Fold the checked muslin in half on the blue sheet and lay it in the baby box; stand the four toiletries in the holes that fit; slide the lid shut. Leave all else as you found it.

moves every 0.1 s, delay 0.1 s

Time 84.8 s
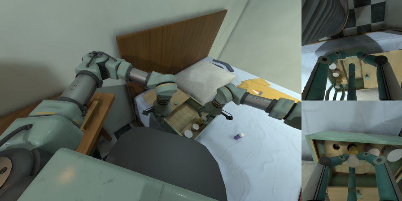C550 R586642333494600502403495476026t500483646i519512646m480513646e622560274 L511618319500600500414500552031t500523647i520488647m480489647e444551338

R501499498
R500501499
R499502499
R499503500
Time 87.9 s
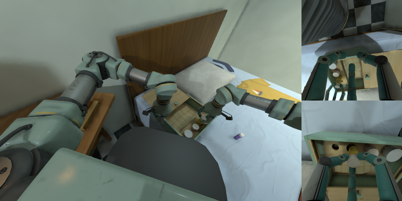C550 R585642332494600502403495476026t500483645i520513646m480513646e623560274 L511618319500600500414500552031t500523647i520488647m480489647e444551338

R499498501
R500498501
R500497502
R501498501t501509496i482494492m518491491
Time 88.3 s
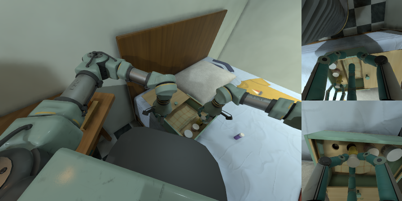C550 R585642333494600502403495476026t500483645i519513646m480513646e622560274 L511618319500600500414500552031t500523647i520488647m480489647e444551338

R500499500
R500500500
R499502499
hold
R499502499t501509496i483494493
hold
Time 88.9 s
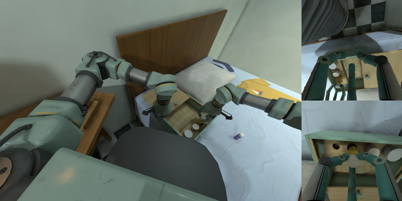C550 R585642333494600502403495476026t500483645i519513646m480513646e622560274 L511618319500600500414500552031t500523647i520488647m480489647e444551338

R500501500
R501500500
Rt501509497i484495494
R502499499t501509496i484495493
R502498498t501509496
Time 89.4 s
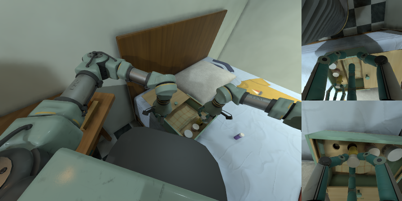C550 R586642333494600502403495476026t500483646i519513646m480513646e622560274 L511618319500600500414500552031t500523647i520488647m480489647e444551338

R501499499t501509496i483494493
R501498498t501509496i482494492
Rt501509496
Rt501509496m519491491
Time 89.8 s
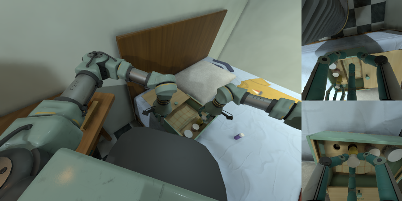C550 R586642333494600502403495476026t500483646i519513646m480513646e622560274 L511618319500600500414500552031t500523647i520488647m480489647e444551338

R500500499t501509496
R499501500t501509496
R499502500t501509496
R499503500t501508496i483494493
R498502499t501508496i484495494
R499501499t501508496
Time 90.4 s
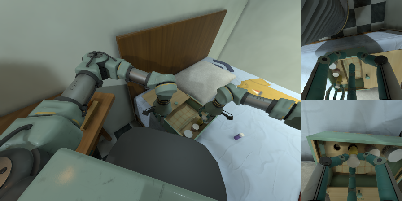C550 R587642333494600502403495476026t500483646i520513646m480513646e623560274 L511618319500600500414500552031t500523647i520488647m480489647e444551338

R499500498t501508497
R500500498t501508496
R500499497t501508497i483494493
R500498497t501508496i482494492
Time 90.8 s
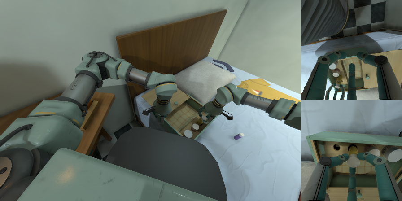C550 R586642333494600502403495476027t500483646i520513646m481514646e623560273 L511618319500600500414500552031t500523647i520488647m480489647e444551338

Rt501508497
R499498497t501508496
R498497497t501508496
R498498498t501508496
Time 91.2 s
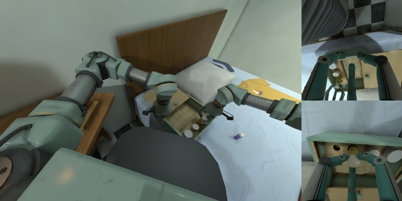C550 R587642332494600502403495476027t500483646i519513646m480513646e623560273 L511618319500600500414500552031t500523647i520488647m480489647e444551338

R498500499t501508496
R499501499t501508496
R499502499t501508496
R499503499t501508497i483494493
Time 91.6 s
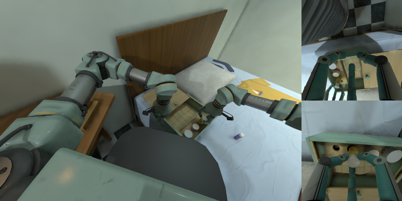C550 R586642332494600502403495476026t500483645i519513646m480513646e623560273 L511618319500600500414500552031t500523647i520488647m480489647e444551338

R499502499t501508496
R499501499t501508497m519492491
R498499497t501509497i484495494
Rt501509497
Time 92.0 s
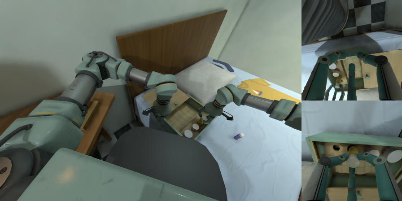C550 R586642332494600502403495476026t500483646i519512646m480513646e623560273 L511618319500600500414500552031t500523647i520488647m480489647e444551338

R498500498t501509496i484495493
R499501498t501508496i482494492
R499502499t501508496
Rt501508496i483494493
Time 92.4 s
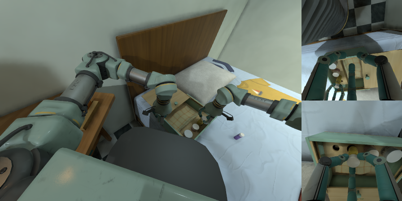C550 R586642332494600502403495476026t500483646i519513646m480513646e623560273 L511618319500600500414500552031t500523647i520488647m480489647e444551338

Rt501508496i484495493
R497500497t501508496
R496500497t501508496
R496499498t501508497
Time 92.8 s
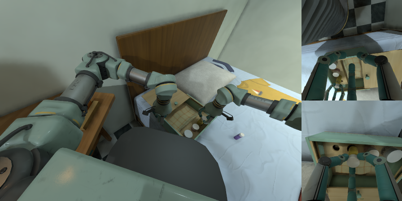C550 R586642332494600502403495476026t500483645i519513646m480513646e623560273 L511618319500600500414500552031t500523647i520488647m480489647e444551338

Rt501508497
R498499499t501508497m519492490
R498498499t501508496
R498498500t501508496
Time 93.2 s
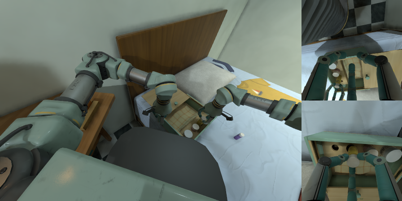C550 R585642332494600502403495476026t500483646i519513646m480513646e623560273 L511618319500600500414500552031t500523647i520488647m480489647e444551338

R498498501t501508497
R498497502t501508497
R498497502t501508497
R498498501t501508496
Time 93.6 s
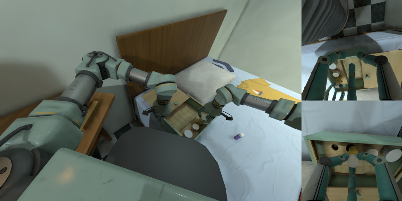C550 R585642332494600502403495476027t500483646i519513646m480513646e623560273 L511618319500600500414500552031t500523647i520488647m480489647e444551338

R498500500t501508496
R499502500t501508496
R499502500t501508497
R499503499t501508497
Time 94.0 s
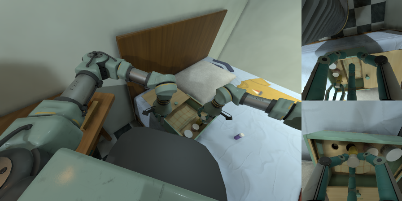C550 R585642332494600502403495476026t500483645i519513646m480513646e622560274 L511618319500600500414500552031t500523647i520488647m480489647e444551338

Rt501508497i485495494m519492491
R500502498t501508497
R500500499t501508496
R500500500t501508496
R499500500t501508497i484495494
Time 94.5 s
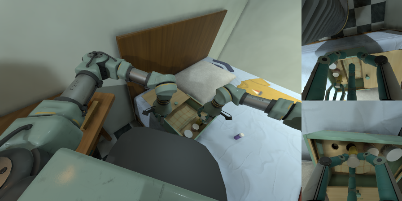C550 R585642332494600502403495476026t500483646i519513646m480513646e622560274 L511618319500600500414500552031t500523647i520488647m480489647e444551338

R499501500t501508497
Rt501508497
R499501499t501508497
R500500499t501508497
R500499500t501508497
R501499500t501508496
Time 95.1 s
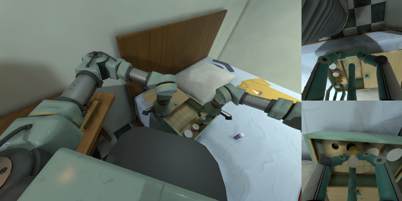C550 R585642333494600502403495476026t500483646i520513646m481514646e622560274 L511618319500600500414500552031t500523647i520488647m480489647e444551338

R501499501t501508496
R501498501t501508496i483494493
R500498501t501508497
R500497500t501508497
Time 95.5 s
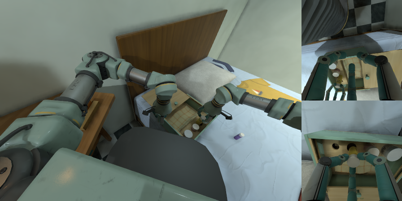C550 R585642333494600502403495476027t500483646i520513646m481514646e622560274 L511618319500600500414500552031t500523647i520488647m480489647e444551338

R501497500t501508497
R501499500t501508496i482494492
R500500500t501508496
R499502500t501508496
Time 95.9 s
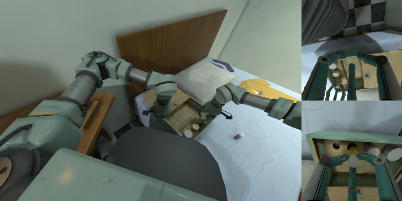C550 R586642333494600502403495476027t500483646i520513646m481514646e622560274 L511618319500600500414500552031t500523647i520488647m480489647e444551338

R499502500t501508496
R499503499t501508496i483495493
R499502499t501508497i484495494
R499501499t501508497
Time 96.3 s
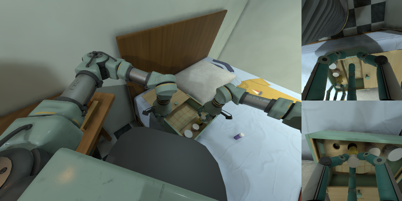C550 R586642334494600502403495476026t500484645i520513646m481514646e622560274 L511618319500600500414500552031t500523647i520488647m480489647e444551338

R501499499t501507497
R501500499t501508497i483495493
Rt501508497
R500501499t501508496
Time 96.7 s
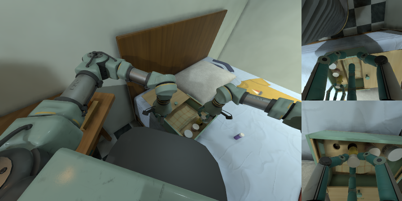C550 R586642333494600502403495476027t500484646i520513646m481514646e622560274 L511618319500600500414500552031t500523647i520488647m480489647e444551338

Rt501508496
R499502499t501508496
R500501499t501507497
R501500499t501507497
Rt501507497
R502498499t501507497
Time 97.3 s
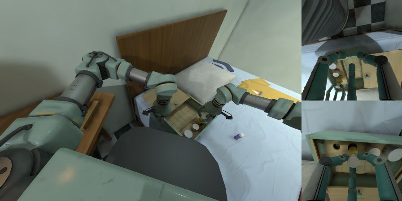C550 R586642333494600502403495476027t500484646i520513646m481514646e622560274 L511618319500600500414500552031t500523647i520488647m480489647e444551338

R502498498t501508497
Rt501508496i482495492
Rt501508496i481494492
Rt501508496
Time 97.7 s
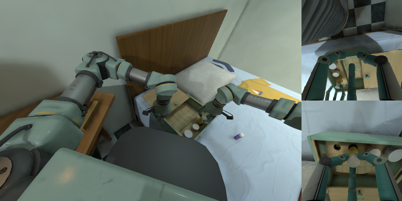C550 R587642333494600502403495476027t500483646i520513646m481514646e623560273 L511618319500600500414500552031t500523647i520488647m480489647e444551338

Rt501508496i482495492
R499500499t501508496
R499501499t501508496
R499502499t501508496
R499503499t501508497i483495493
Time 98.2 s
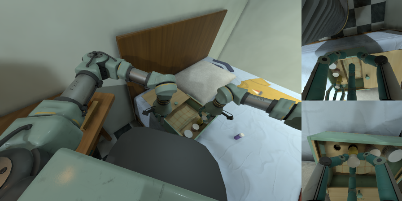C550 R587642333494600502403495476026t500483645i520513646m481514646e623560273 L511618319500600500414500552031t500523647i520488647m480489647e444551338

Rt501507497
Rt501507497
R499502500t501508497i483496493
Rt501508497
R499501499t501507497
Rt501507497
Rt501507497
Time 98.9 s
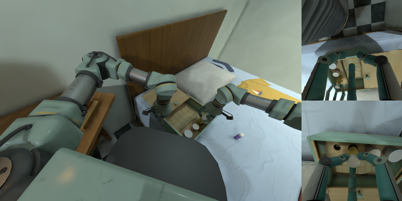C550 R587642333494600502403495476027t500484646i520513646m481514645e623561274 L511618319500600500414500552031t500523647i520488647m480489647e444551338

Rt501507497
Rt501507497
Rt501507496i482495492
R499502499t501507496
R499504499t501507497
R499506499t501507497i483496493
R499508499t501507497
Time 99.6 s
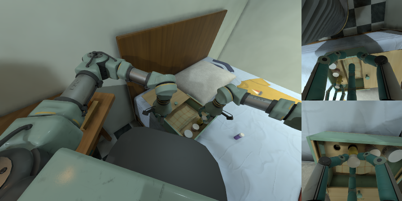C550 R587643333494600502403495476026t500483645i520513646m481514645e623561273 L511618319500600500414500552031t500523647i520488647m480489647e444551338

R499511500t501507497
R500498500t501507497m517491492
R500497500t501507497i481495493m516492493
Rt500510495i483489492m513489494
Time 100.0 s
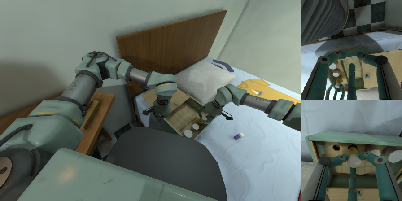C550 R587643333494600502403495476027t500483645i521513646m482514644e623561274 L511618319500600501414500552031t500523647i520488647m480489647e445551338

hold
hold
Rt500512495i484492493m514491494
R499498499
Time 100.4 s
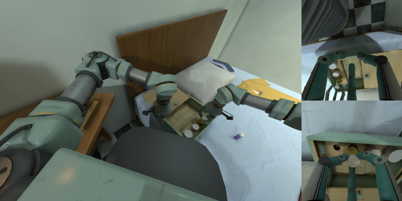C550 R587643333494600502403495476026t500482645i521512646m481512645e623561273 L511618319500600500414500552031t500523647i520488647m480489647e444551338

R499496499500500499500
R498495499498500498500
R497495500496500495500m516491493
R497496500494500494500
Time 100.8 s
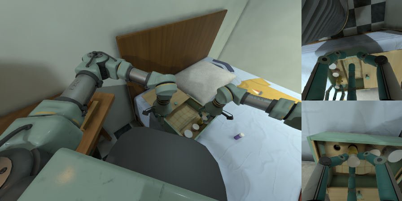C550 R586642333495600501403496476026t500483646i521512646m481512645e622560273 L511618319500600500414500552031t500523647i520488647m480489647e444551338

R497497500493500493500
R498497500494500494500
hold
hold
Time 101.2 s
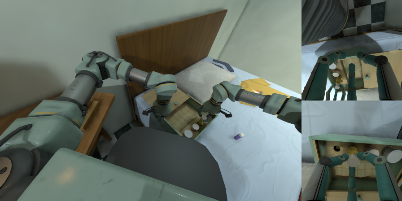C550 R586642333502600494403500476026t500483646i521512646m481512646e619558278 L511618319500600500414500552031t500523647i520488647m480489647e444551338

R499498499
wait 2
R499499499501500500500m516492492
R499502500501500501500
R499504500502500502500
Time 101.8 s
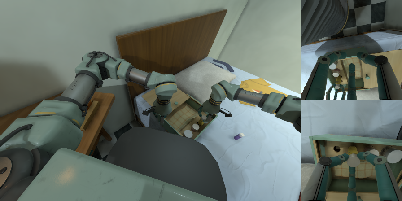C550 R586642333503600494403501476026t500483646i521512646m482513646e618558279 L511618319500600500414500552031t500523647i520488647m480489647e444551338

R499506500
R499506499
R499507499
R499506499
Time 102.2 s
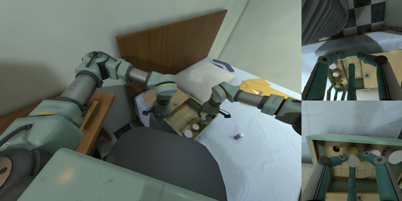C550 R586644333501600495403500476026t500483646i521512646m482513646e618560278 L511618319500600500414500552031t500523647i520488647m480489647e444551338

R499506499
R499506499
R499507499
R499507499i484493493m517492491
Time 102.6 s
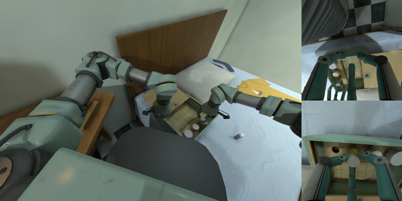C550 R586646333501600495403500476026t500483646i521512646m482513646e618561278 L511618319500600500414500552031t500523647i520488647m480489647e444551338

R499507500
R499506500
R499506500
R500506499
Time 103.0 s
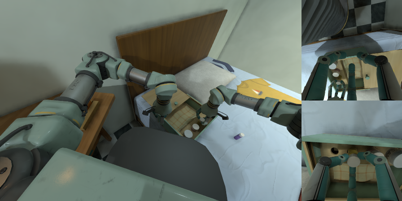C550 R586649333501600495403500476026t500483646i521512646m482513645e617563279 L511618319500600500414500552031t500523647i520488647m480489647e444551338

R500506499
R499506499
R499506499
R499506499
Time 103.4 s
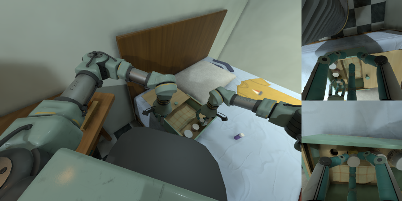C550 R586651333501600495403500476026t500483646i521512646m482513645e617564279 L511618319500600500414500552031t500523647i520488647m480489647e444551338

R499507500
R499506500
hold
R499498499
